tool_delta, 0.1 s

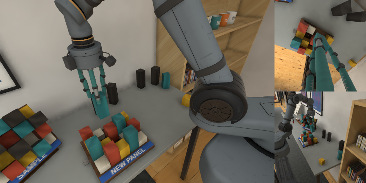R -173 323 446, -2 100 4, -34 -5 94, 52. Base. Camera 557, -3 57 82, 100 5 0

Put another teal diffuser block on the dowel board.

R500500507500500500480 B500500500
